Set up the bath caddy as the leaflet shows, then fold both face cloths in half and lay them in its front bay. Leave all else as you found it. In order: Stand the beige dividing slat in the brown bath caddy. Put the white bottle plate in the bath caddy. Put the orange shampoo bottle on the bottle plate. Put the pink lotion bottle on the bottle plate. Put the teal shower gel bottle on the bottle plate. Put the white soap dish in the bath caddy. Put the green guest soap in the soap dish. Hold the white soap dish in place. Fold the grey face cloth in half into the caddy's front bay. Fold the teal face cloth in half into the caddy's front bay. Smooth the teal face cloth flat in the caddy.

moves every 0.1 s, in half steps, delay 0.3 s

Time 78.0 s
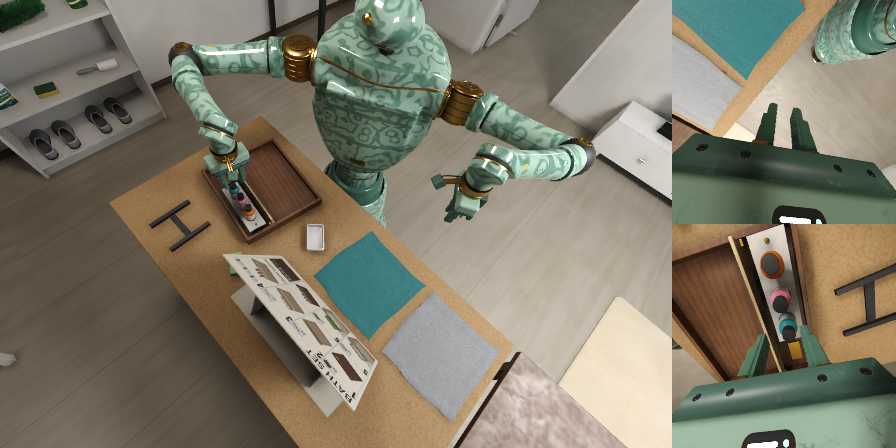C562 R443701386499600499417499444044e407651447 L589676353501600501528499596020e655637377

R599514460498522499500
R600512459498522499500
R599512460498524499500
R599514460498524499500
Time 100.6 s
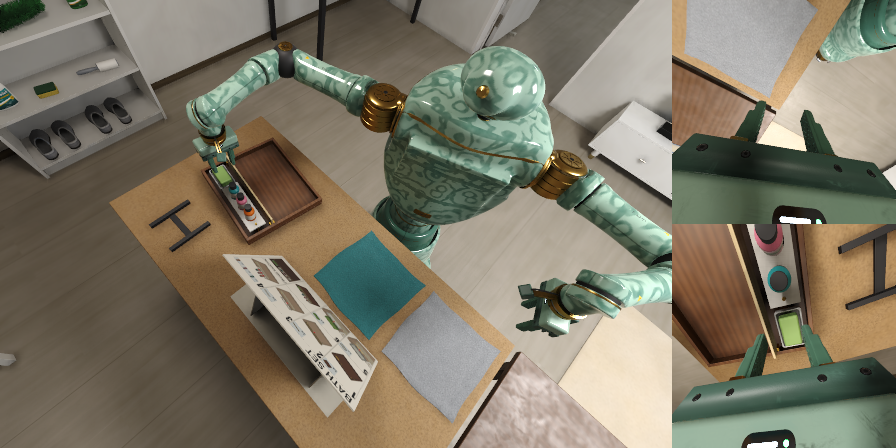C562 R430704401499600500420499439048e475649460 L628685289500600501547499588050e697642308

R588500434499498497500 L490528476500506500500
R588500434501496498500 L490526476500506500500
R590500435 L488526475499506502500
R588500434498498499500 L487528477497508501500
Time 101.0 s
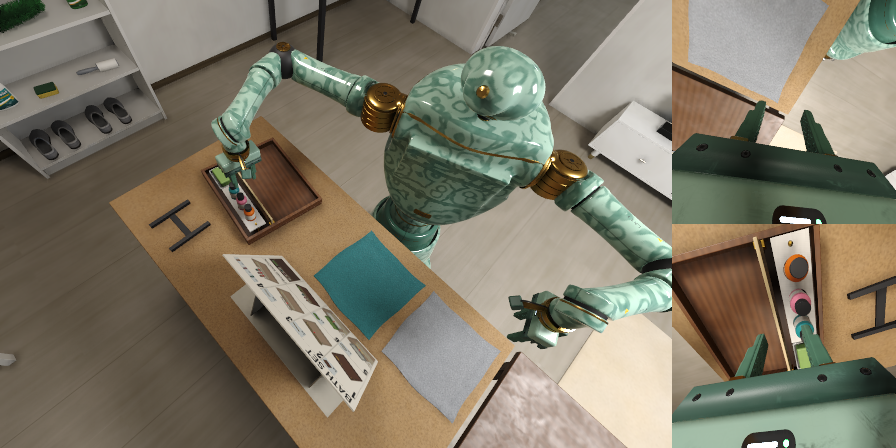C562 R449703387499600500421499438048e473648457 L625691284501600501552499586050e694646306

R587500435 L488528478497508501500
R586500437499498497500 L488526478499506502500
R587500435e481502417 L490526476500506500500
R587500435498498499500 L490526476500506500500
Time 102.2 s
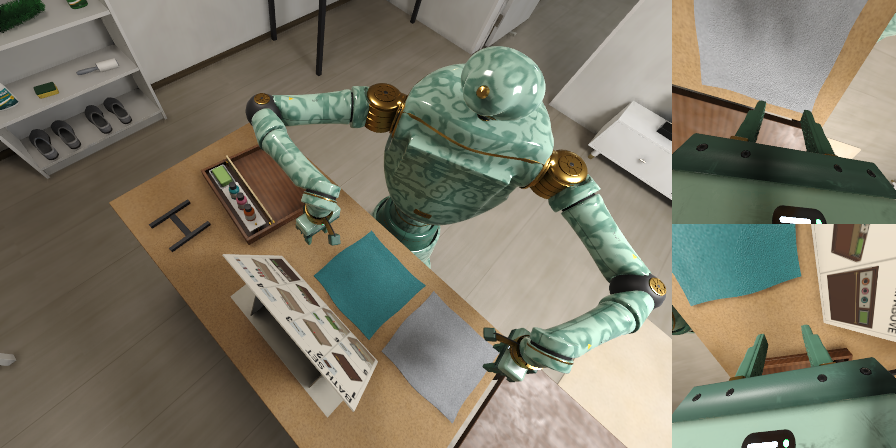C562 R505703345499600500424499435048e465650405 L617710268501600501564499577050e682657300

R586498437498496499500 L488526478500506500500
R587498435 L490524479500506500500
R587500435499498497500 L491520482499506502500
R586500437 L493518486497504501500
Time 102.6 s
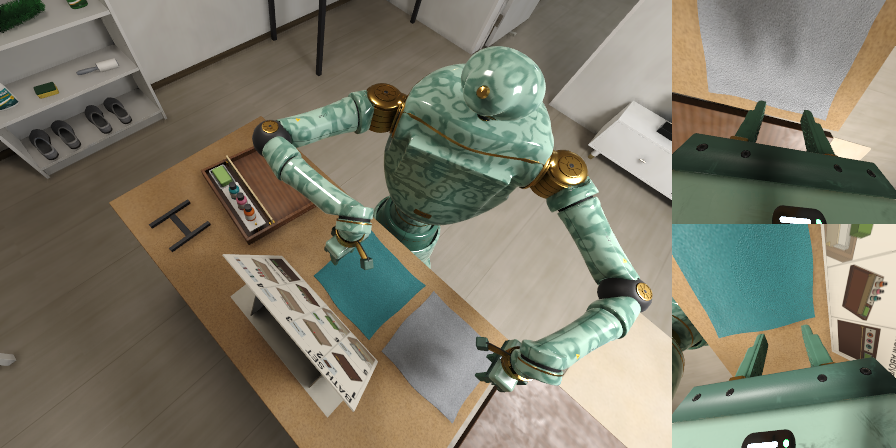C562 R524703331499600500425499434048e473649383 L614716263500600500568500573050e677661299

R584498436498498499500 L495514489
R585498434 L496508492500502500500
R585498434498498499500 L497506493
R584500436498496499500 L498504496500502500500
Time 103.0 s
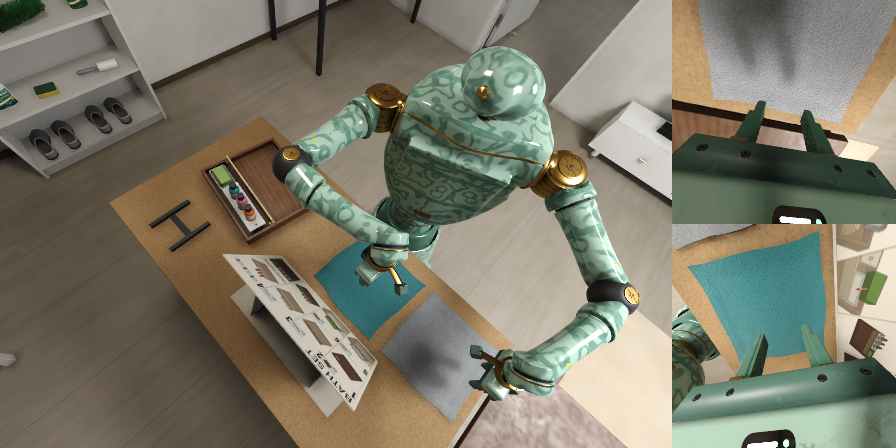C562 R543703317500600500426500432048e487648364 L612721259500600501571500570050e673664298

R583508438 L498502499
R579518440
R564532451497498498500
R545546465
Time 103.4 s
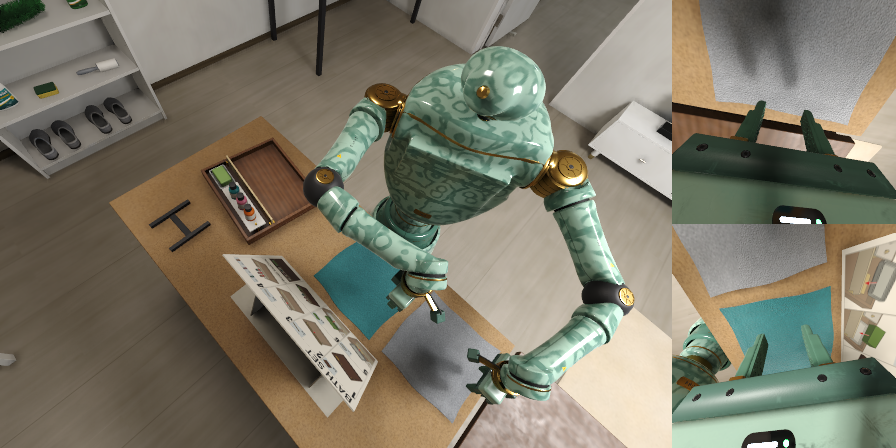C562 R561703302500600501428500431048e506648350 L612723257500600501572499569050e671665298

R527556477
R514560486497500501500
R507552493
R501540498
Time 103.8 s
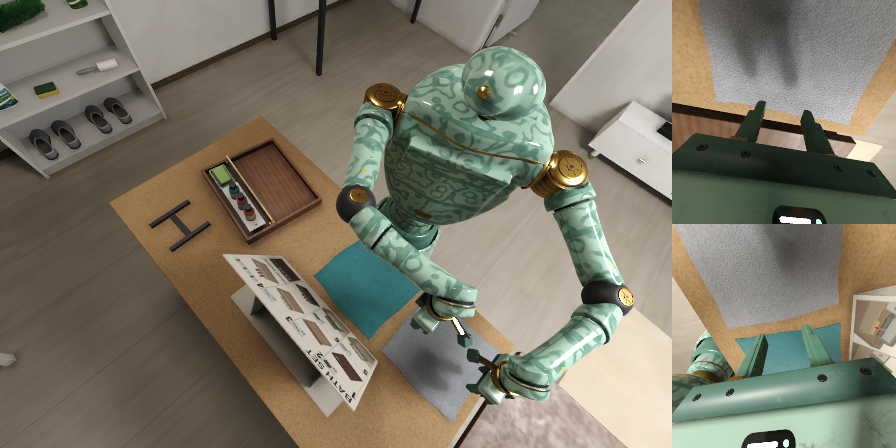C562 R576710292501600500428501430048e524653344 L612723257500600501572499569050e671665298

R497522501
hold
hold
hold
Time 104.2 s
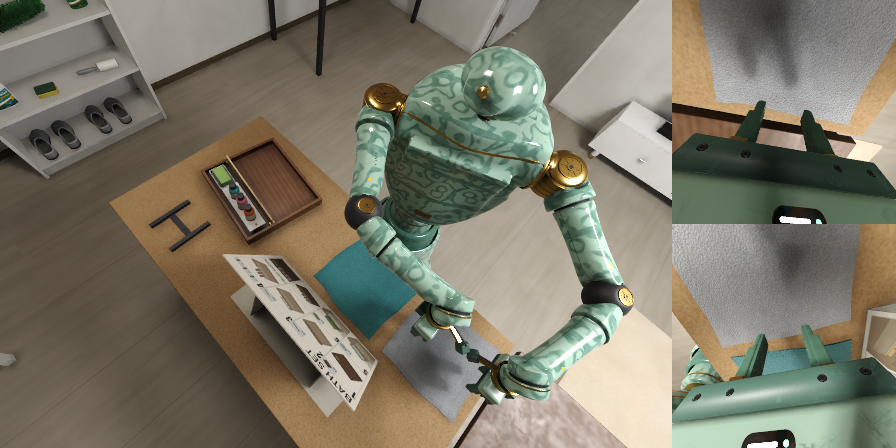C562 R578722290500600499428500430048e529661343 L611723257500600501572499569050e671665298

R502512504 L503512502
R502528508502500501500 L507528504497500501500
R502536508 L509538504497498501500
R502536508502500501500 L508540503
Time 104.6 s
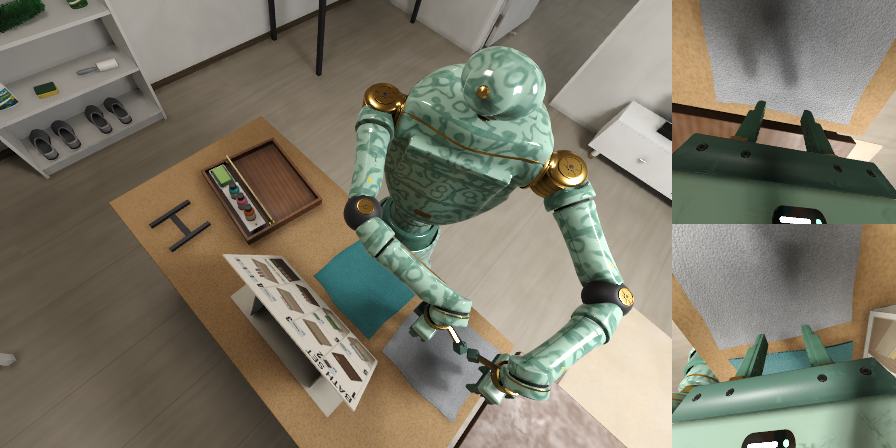C562 R578722290500600499428500430048e528661343 L612723257500600501572500569050e671665298

R502532508 L503534502
R501524503 L501526503
R499520502 L502518501
R499518502 L502516501
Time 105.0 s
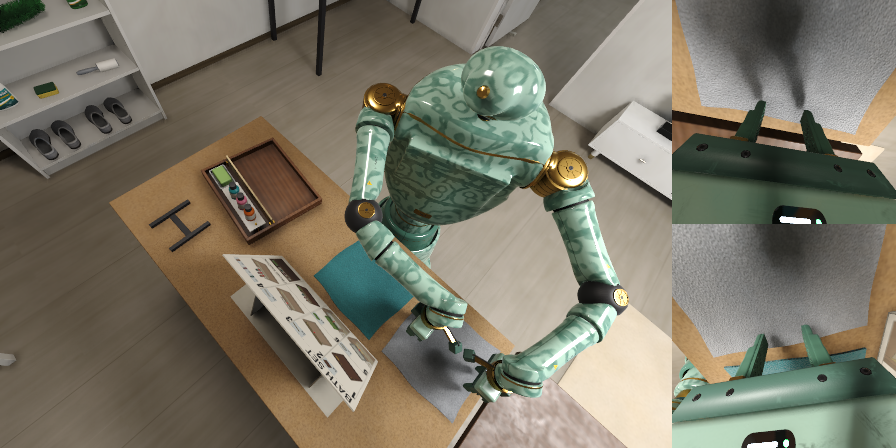C562 R578730291500600501428500430048e529665344 L613732257500600500572500570050e672669299

L500510500
R502504501500500500490 L500506500500500500490
L501506503500500500490
R503504502500500500490 L502506504499500502490
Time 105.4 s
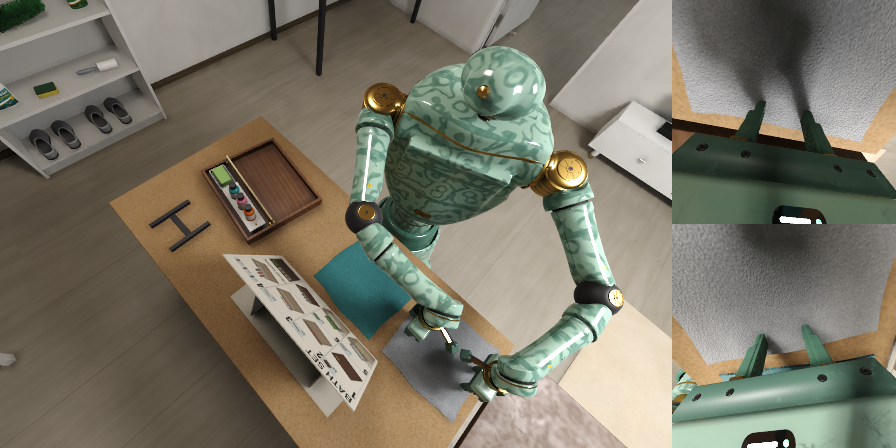C562 R578734292500600500428500430048e530668345 L613735257500600499572500570050e672672300

R505504503500500500490 L502506504500500500490
R505504503501500498490 L502506504500500500490
R505504503503500499490 L503506507500500500490
R505504503502500501490 L503506507500500500490
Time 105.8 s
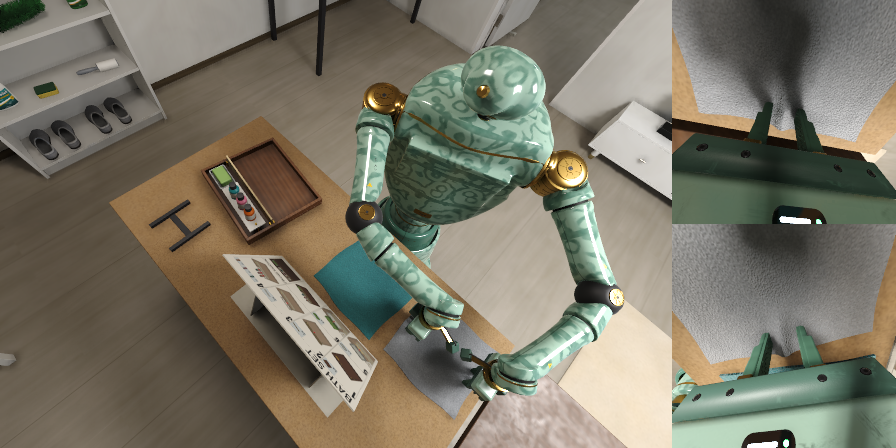C562 R579734292500600500428500430029e530668345 L614735258500600499572501570031e672672300

R507504504500500500490 L503506507500500500490
R507504504500500500492 L503506507502500501494
R505504503501500498495 L503506507503500499494
hold
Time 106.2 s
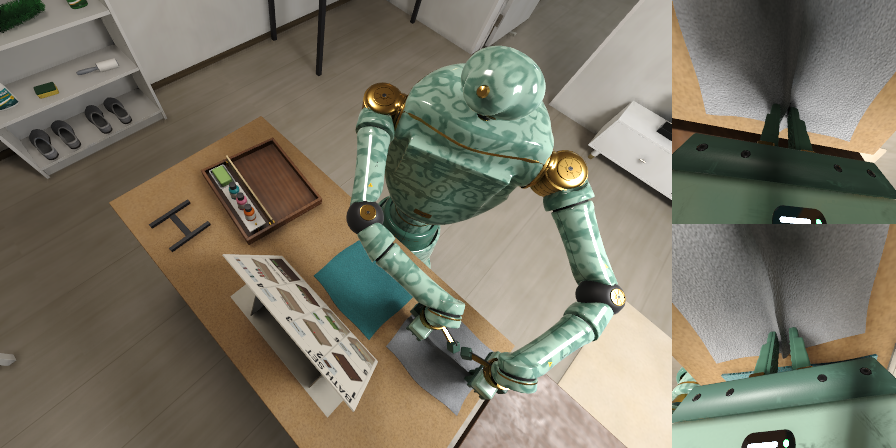C562 R579734292499600501428500430010e531668344 L614735259500600498572501570012e673672300

hold
R503490499 L502492504
R503476499 L502478504500500500490
R502460501500500500490 L501460503500500500500
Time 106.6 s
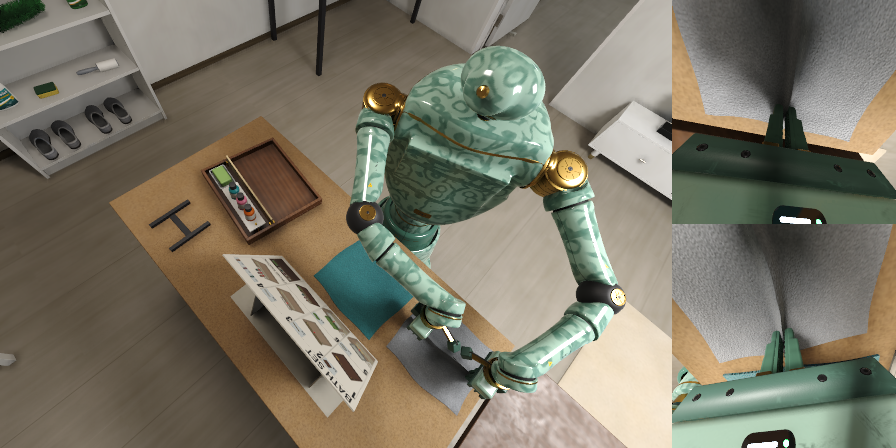C562 R580734292500600501428500430005e531668344 L614735259500600499572501570005e674672300

R501446503 L501448503
R501436503 L499436502
R500428500 L500428500
R500424500 L502424501
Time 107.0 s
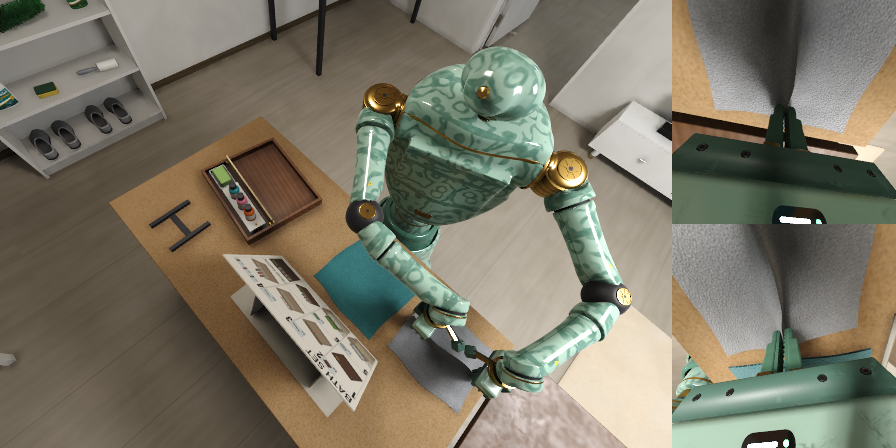C562 R580728292500600501429500430004e530665344 L614730259500600499572501570005e675670300

R502424501 L501424503
R500424500500500500500 L501424503
R499424502 L499424502
R491424506 L491426506
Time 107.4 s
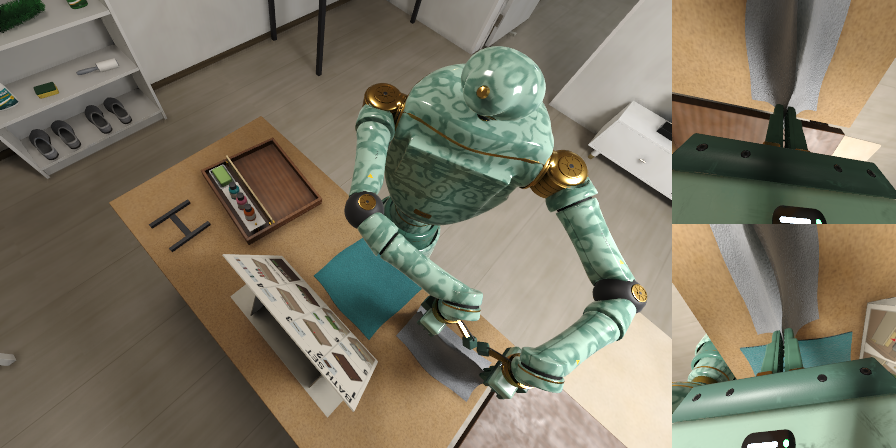C562 R580712292500600501429500430004e528656343 L614714259500600499572501570005e676662299

R477430509500498500500 L479430513500498500500
R448446516497492501500 L458444527496492502500
R422462522496486502500 L438458538495486504500
R408470525495484504500 L427468545495484504500
